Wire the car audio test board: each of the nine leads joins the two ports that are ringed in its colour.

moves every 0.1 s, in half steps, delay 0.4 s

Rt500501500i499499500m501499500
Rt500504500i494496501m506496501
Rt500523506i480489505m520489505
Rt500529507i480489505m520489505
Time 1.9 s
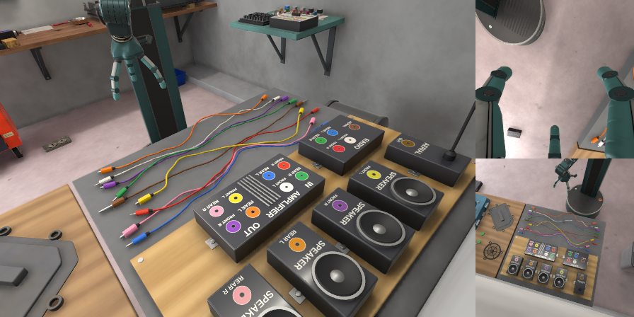C538 R409584462500600500543500410148t500416653i573542653m427542653e405502506

Rt500529505i480489503m520489503
Rt500533499i480489501m520489501
Rt500536494i480489500m520489500
Rt500535489i481489498m519489498
Rt500533484i481489496m519489496
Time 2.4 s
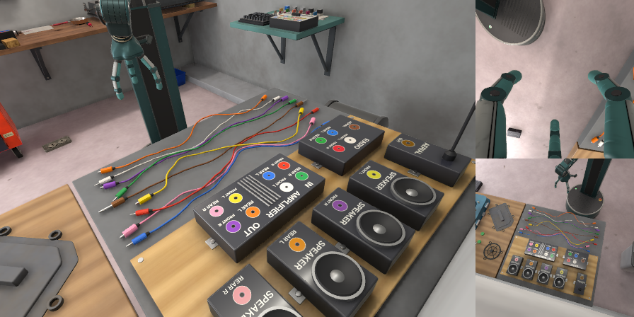C538 R409584462500600500543500410107t500441659i554531657m446531657e405502506

Rt500530480i482490495m518490495
Rt500526478
Rt500521480i493496498m507496498
Rt500517483
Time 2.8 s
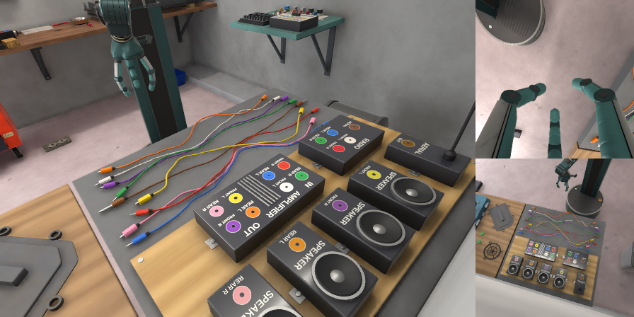C538 R409584462500600500543500410041t500485651i531518657m469518657e405502506

Rt500514480
Rt500509484 B503500498
Rt500504490 B512500495
B525500489
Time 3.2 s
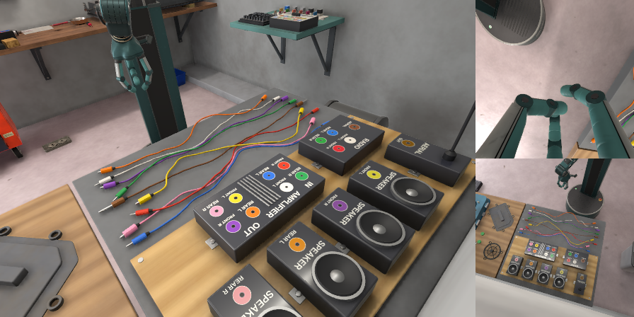C538 R409584462500600500543500410020t500516628i517510653m483510653e405502506

B538499483
B548499478
B556499476
B561499474
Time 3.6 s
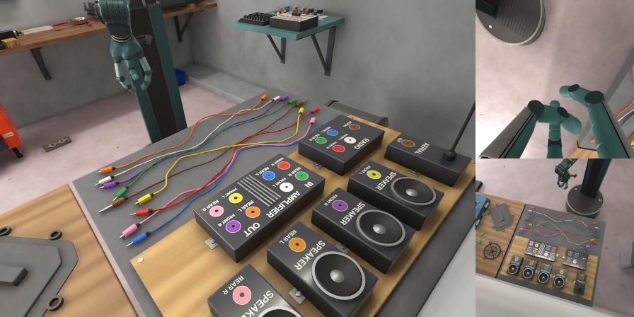C538 R409583459500600499543499410027t500530607i516509652m484509652e406502501

B565498471
B566498470
R497500499 B564498472
B559498475
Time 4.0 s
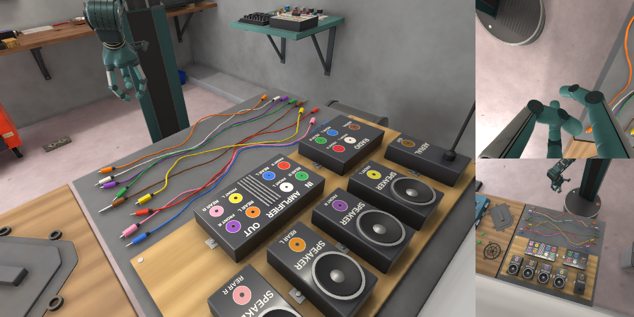C538 R410584441500600500538500407027t500530606i516509652m484509652e409502486

B552499478
B543499482
R500496507 B533499486
B521500490
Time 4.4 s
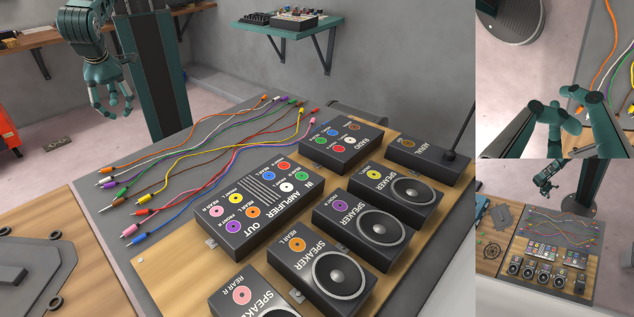C538 R408584411500600500528500404027t500529606i516509652m484509652e411502452

B510500498
B508500506
B516500518
B530501531
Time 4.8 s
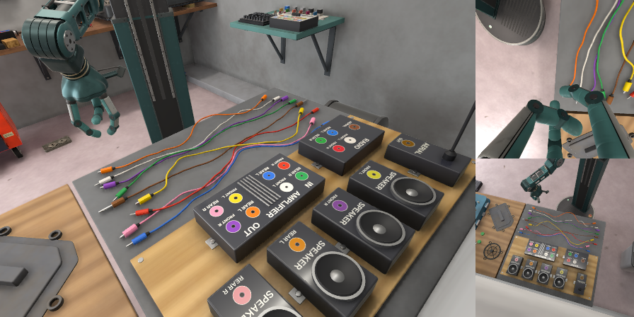C538 R406584394500600500523500403027t500530606i516509652m484509652e411502438

R506504491 B542501544
B552502553
B559503560
B564504565
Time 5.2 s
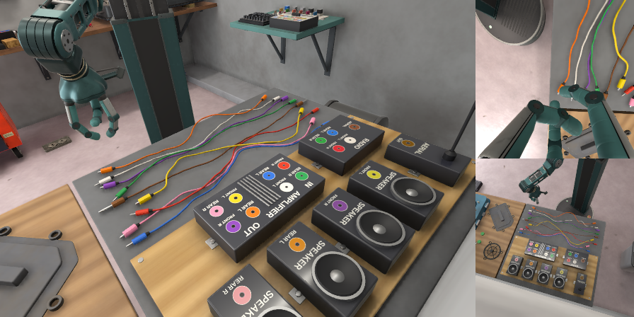C538 R411583390500600499526499403027t500530606i516509652m484509652e417502431

B566504566
B565504565
B560503561
B554503554
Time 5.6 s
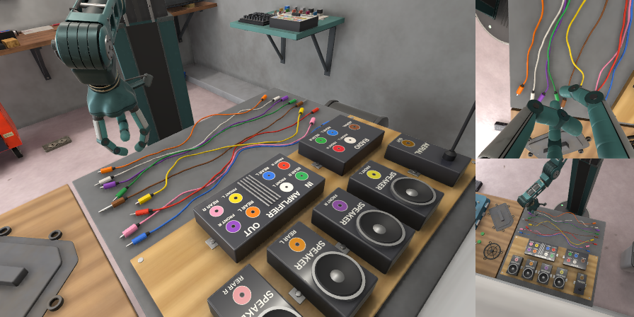C538 R439584369500600500541500409027t500529606i516509652m484509652e439502411

B546502546
B535502535
B522501523
R494496506 B510501509
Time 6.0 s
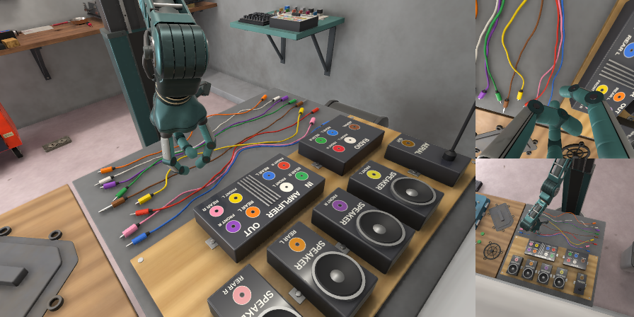C538 R475584352500600500558500418027t500530606i516509652m484509652e466502394

R492496503
hold
hold
hold
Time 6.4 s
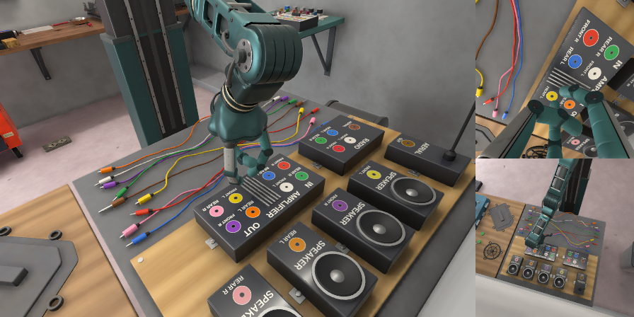C538 R495584346499600500565501424027t500529606i516509652m484509652e479502388

R504502499
hold
hold
hold
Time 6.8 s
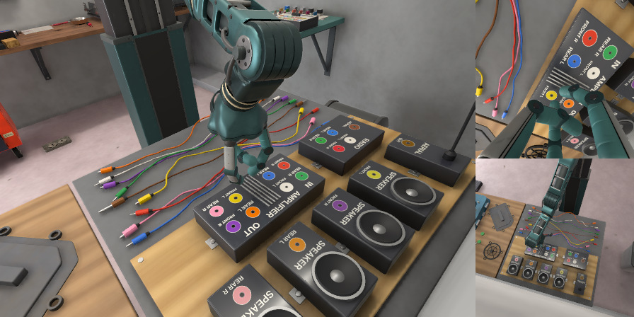C538 R493583346500600500565500424027t500530606i516509652m484509652e478502388

R499494496499494503500 B500500500
R501490487500486507500
R495488484500476514500
R482488488500468522500
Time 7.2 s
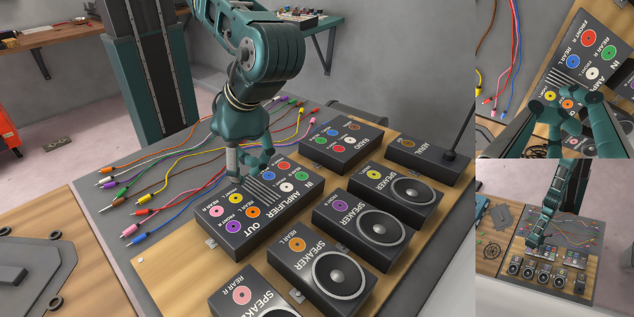C538 R494584346500600500565500424027t500529606i516509652m484509652e478502388

R470494494499460524500
R462502501499456527500
R453508509500456529500
R451508513500456529500
